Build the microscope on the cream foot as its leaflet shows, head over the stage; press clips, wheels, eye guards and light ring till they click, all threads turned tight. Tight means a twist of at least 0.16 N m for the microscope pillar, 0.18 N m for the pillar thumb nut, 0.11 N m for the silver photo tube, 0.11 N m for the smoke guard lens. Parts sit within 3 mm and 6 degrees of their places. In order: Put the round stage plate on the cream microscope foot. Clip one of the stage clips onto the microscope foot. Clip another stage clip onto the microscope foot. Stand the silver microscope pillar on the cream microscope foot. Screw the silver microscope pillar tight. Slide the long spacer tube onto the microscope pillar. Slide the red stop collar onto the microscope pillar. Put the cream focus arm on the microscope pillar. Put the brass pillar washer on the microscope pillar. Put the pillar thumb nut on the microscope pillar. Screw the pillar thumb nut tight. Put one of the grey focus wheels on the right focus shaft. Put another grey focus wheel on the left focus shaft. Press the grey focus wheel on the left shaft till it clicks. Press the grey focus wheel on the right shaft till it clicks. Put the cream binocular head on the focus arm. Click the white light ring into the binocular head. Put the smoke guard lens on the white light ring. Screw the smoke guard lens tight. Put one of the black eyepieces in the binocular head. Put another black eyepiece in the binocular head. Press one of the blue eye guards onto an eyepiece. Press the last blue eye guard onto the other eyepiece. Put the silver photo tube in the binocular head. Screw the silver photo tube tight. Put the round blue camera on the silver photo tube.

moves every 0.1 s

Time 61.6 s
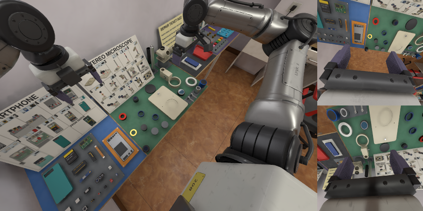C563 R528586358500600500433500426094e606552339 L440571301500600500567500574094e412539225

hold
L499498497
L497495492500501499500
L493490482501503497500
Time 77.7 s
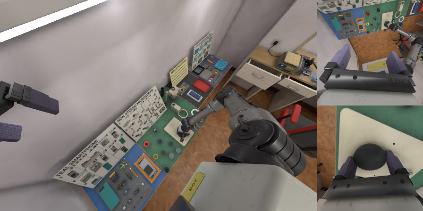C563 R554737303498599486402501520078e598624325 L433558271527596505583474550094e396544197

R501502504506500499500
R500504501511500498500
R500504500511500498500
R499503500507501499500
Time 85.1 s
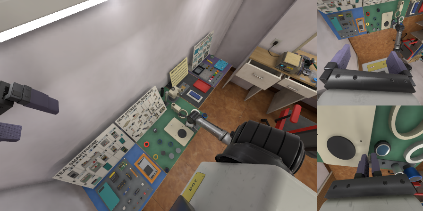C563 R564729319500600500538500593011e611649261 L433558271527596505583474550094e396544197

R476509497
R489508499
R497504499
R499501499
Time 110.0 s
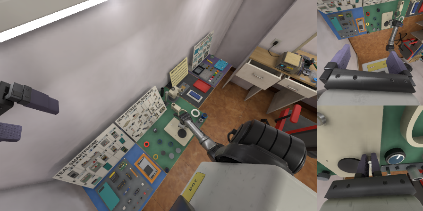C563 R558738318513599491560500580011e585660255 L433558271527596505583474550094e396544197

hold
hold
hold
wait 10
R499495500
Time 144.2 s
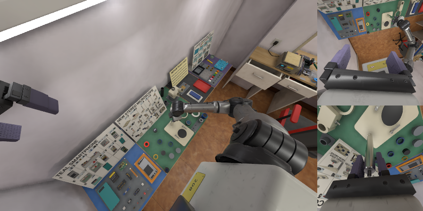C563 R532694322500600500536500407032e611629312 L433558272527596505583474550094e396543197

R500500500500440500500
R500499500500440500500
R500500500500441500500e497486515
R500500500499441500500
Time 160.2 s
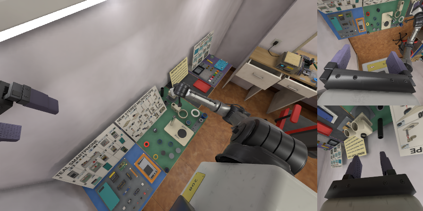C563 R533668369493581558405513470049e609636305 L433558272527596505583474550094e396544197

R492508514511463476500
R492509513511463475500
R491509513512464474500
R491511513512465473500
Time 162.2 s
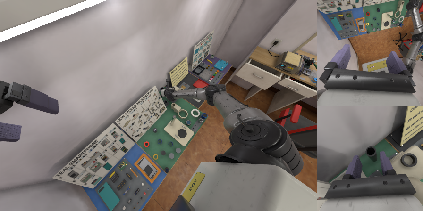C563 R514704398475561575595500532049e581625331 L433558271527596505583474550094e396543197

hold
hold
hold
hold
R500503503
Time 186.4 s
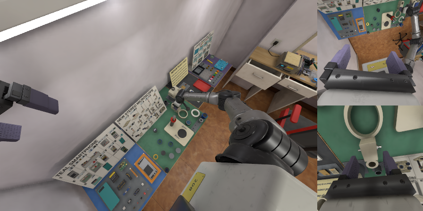C563 R547723362500600499433500425062e598627322 L433558271527596505583474550094e396544197

R500502501
hold
hold
hold
hold
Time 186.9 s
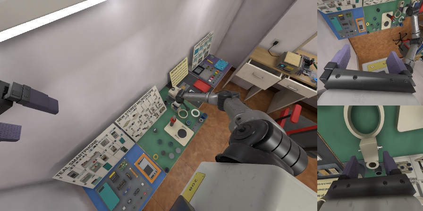C563 R547723363500600500434500425062e598628322 L433558272527596505583474550094e396543197

R500504499
R500510499
R500517499
R500520500500501500500
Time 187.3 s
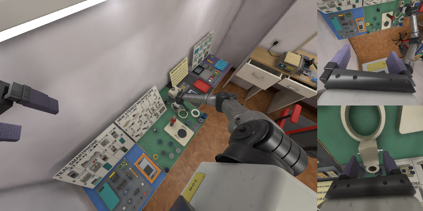C563 R547728362500600500434500425062e596630321 L433558272527596505583474550094e396543197

R500517500
R500511500
R500505500
hold
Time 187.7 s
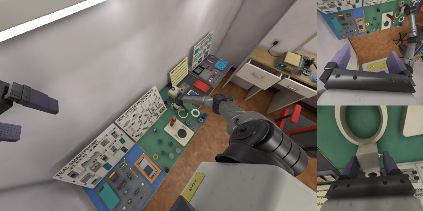C563 R547733362500600500433500426062e592633320 L433558272527596505583474550094e396543197

hold
R500500500500500500467
hold
hold
hold
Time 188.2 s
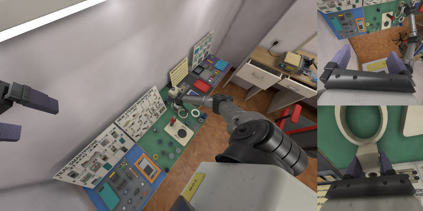C563 R547733362500600500433500426045e592633320 L433558272527596505583474550094e396543197

hold
hold
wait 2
R499494499
R500486499
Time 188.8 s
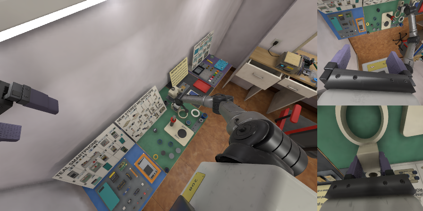C563 R547732362500600500433500426044e592633320 L433558271527596505583474550094e396544197

R503470499
R506454497e531469512
R508444490e537460513
R508440482498501501500e538456511
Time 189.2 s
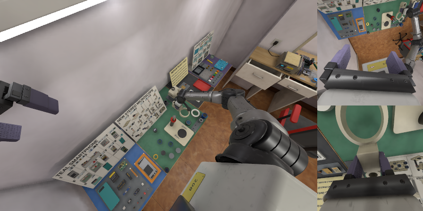C563 R549716360500600500433500426044e604622323 L433558272527596505583474550094e396544197

R509441475496502502500e536454509
R509443470495504502500e532451508
R508445464495505501500e527451507
R505448460496505501500e521451507
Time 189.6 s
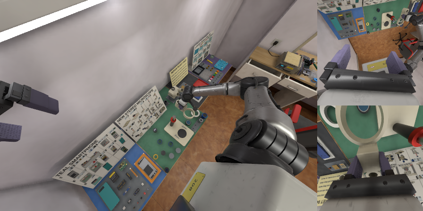C563 R552693347498600495429495429044e617602326 L433558271527596505583474550094e396544197

R500452456498502500500e515456506
R496455454500499499500e508465505
R487460452502496499500e504483502
R480467454504494499500e497503501
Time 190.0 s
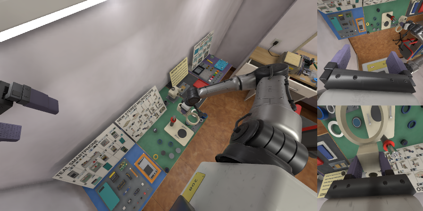C563 R551677331498600494429495430044e622589328 L433558272527596505583474550094e396544197

R475478460504495499500
R475488470503497499500
R482497482
R490501491
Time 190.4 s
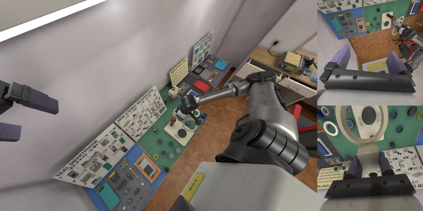C563 R541670316500600500433500425044e618599327 L433558271527596505583474550094e396543197

R497501498
R499500500
hold
hold
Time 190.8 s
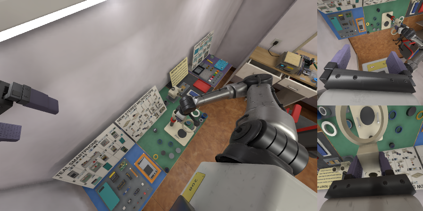C563 R540671315500600500433500425044e618601327 L433558271527596505583474550094e396543197

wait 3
R500502501
R501506501
R501510500
R501510500
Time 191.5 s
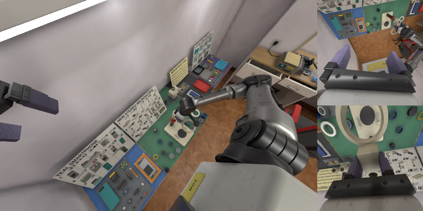C563 R540673315500600500433500425044e618603326 L433558271527596505583474550094e396543197

R500508500
R500504500
hold
hold
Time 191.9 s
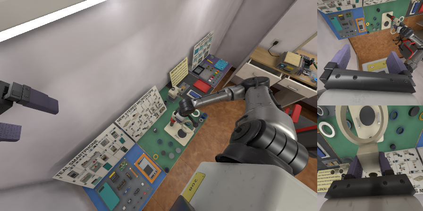C563 R540676315500600500433500425044e617605326 L433558271527596505583474550094e396543197

hold
R500503501
R500509501
R500518500
R500524500501500500500
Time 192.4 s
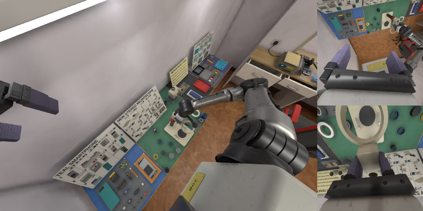C563 R540679315500600500433500425044e617607325 L433558271527596505583474550094e396543197

R500525500
R500522500
R500514500
R500507500
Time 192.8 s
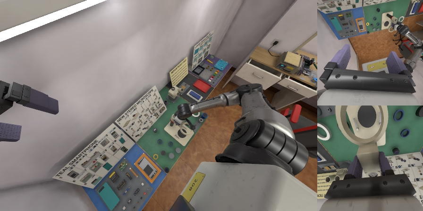C563 R540691315500600500433500425044e616613322 L433558271527596505583474550094e396543197

hold
hold
R500500501500500500510
hold
hold
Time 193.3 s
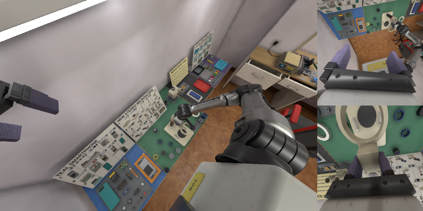C563 R540691315500600501433500425044e616613322 L433558271527596505583474550094e396544197

hold
R500500500
hold
hold
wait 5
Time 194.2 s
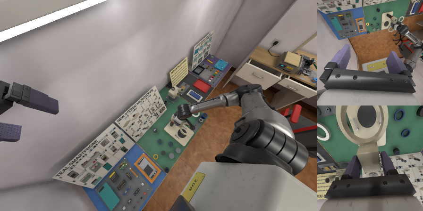C563 R540691315500600501433500425054e615613322 L433558271527596505583474550094e396544197

R500495500
R500489500
R499480499
R496475494499499500500
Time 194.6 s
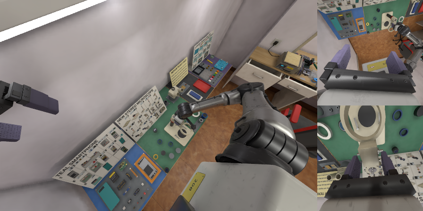C563 R540685315500600501433500425054e616611323 L433558272527596505583474550094e396544197

R487480482497494500500
R477489468496489500503
R466497453494481501500
R460501446493474502500
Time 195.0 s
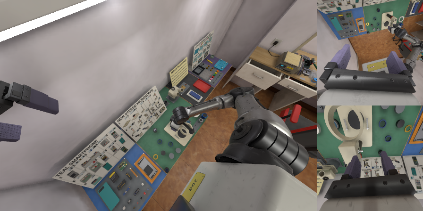C563 R529681300500600494450494414054e610619322 L433558272527596505583474550094e396543197

R458504443493468502500
R459507443494465502500
R460511444495462503500
R462516445497459503500
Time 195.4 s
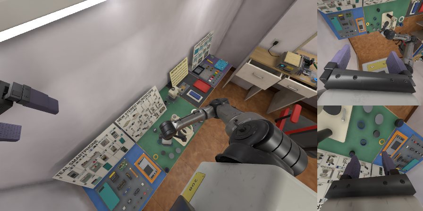C563 R512685277502599486500486401057e590637316 L433558272527596505583474550094e396543197

R465524449499457504500
R468532454500457505500
R474541463502458505500
R479549471504460505500
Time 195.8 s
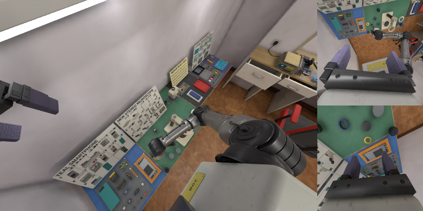C563 R500699259503599490557490419057e569647309 L433558272527596505583474550094e396543197

R485559481505464505500
R489564490505468504500
R495563498505475503500e480506488
R497556503504482503500e484505488
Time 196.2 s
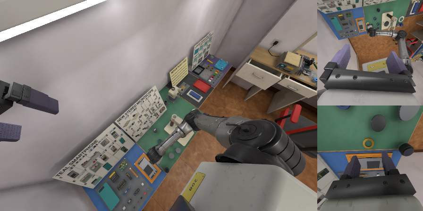C563 R496725255501600498586498449057e557650303 L433558271527596505583474550094e396543197

R500540504503490502500e491504490
R501524503
R501510501500499500500
R501503501500500500500
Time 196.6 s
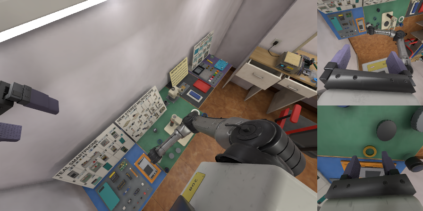C563 R496734256501600500589499455057e554652300 L433558272527596505583474550094e396544197

R500500500
hold
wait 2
R500504500
R500509500
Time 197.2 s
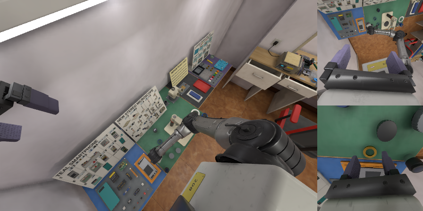C563 R496735256500600500589500455057e554652300 L433558272527596505583474550094e396544197

R499516500
R499520499
R500517499
R501511500
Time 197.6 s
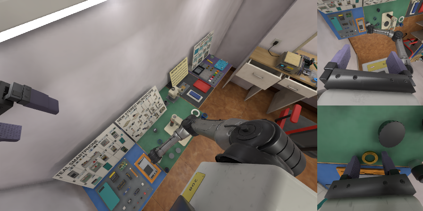C563 R496742256500600500589500455057e553654296 L433558271527596505583474550094e396544197

R500505501
R500502500500500501500
hold
R501500500500500500469
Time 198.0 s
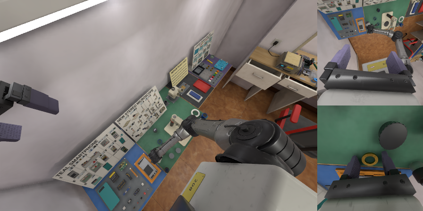C563 R496743256500600500589500455057e553654296 L433558271527596505583474550094e396544197

hold
hold
hold
hold
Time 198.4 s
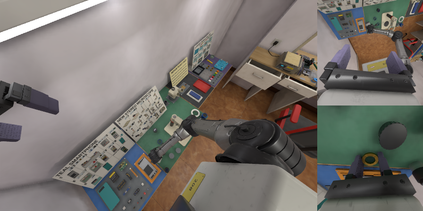C563 R496743256500600500589500455039e553654296 L433558272527596505583474550094e396544197

hold
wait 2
R499494501
R497486502500502500500
R492471506499508499500
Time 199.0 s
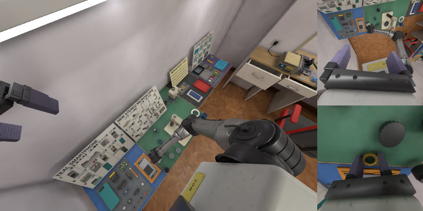C563 R495741256500600500589500454039e553653297 L433558272527596505583474550094e396544197

R487458510498515498500
R484448517497522498500
R484444523497528498500
R488444530497533498500
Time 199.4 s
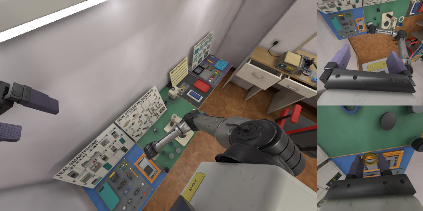C563 R489721263501600496572496431039e556650304 L433558272527596505583474550094e396544197

R493447534498537498500e515489520
R500452539498540498500
R507456544498542499500
R515462547499543499500
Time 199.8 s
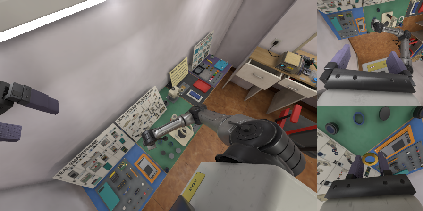C563 R489700278500600492525493403039e565646311 L433558271527596505583474550094e396544197

R521467549500543498500
R527471550500543497500
R533475551500541497500
R540479549501538497500
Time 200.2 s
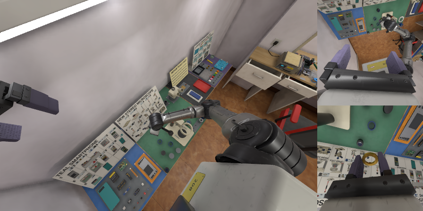C563 R500688299498600493465492407039e581640317 L433558271527596505583474550094e396544197

R545482547502535496500
R549484542503532497500
R551487538503528498500
R548492530504522499500
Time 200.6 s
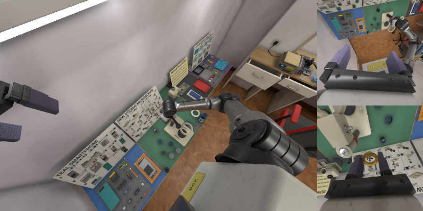C563 R519681316499600496427497432039e601628320 L433558271527596505583474550094e396544197

R541497523504516499500
R526502513502510499500
R513505506
R504504502500502500500
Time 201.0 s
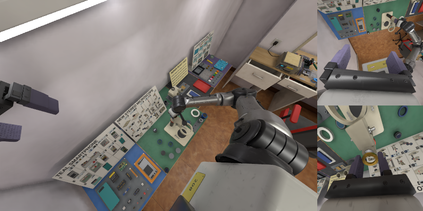C563 R531681323500600500417500445039e611619320 L433558271527596505583474550094e396544197

hold
hold
hold
hold
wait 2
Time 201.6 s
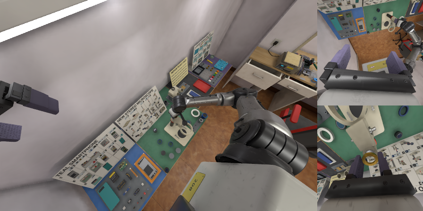C563 R532681323500600500416500446039e612619320 L433558271527596505583474550094e396544197

R500504500
R500508499
R500512499500499500500
R500513499
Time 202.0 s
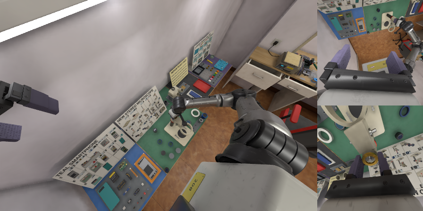C563 R532685323500600500417500445039e612620320 L433558271527596505583474550094e396544197

R500510500
R500506500
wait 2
R500501500500500500511
hold
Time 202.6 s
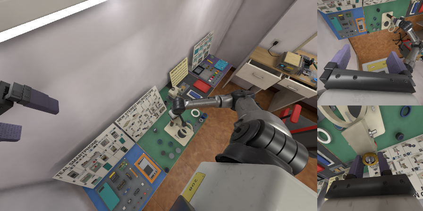C563 R532687323500600500417500445039e611621319 L433558272527596505583474550094e396544197

hold
hold
hold
hold
hold
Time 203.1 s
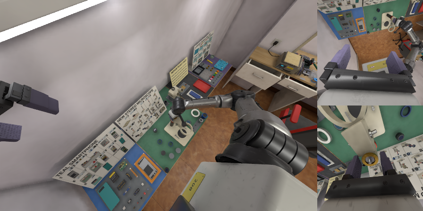C563 R532687323500600500417500445050e611621319 L433558271527596505583474550094e396544197

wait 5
R500495500
R498490499
R490483495500496500500
R479481488500491500500
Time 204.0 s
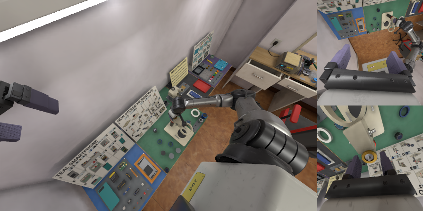C563 R530683322500600500418500443050e610621320 L433558272527596505583474550094e396544197

R466485478500480500500
R458493469499469501503
R457500464498460502500
R461506463498457502500
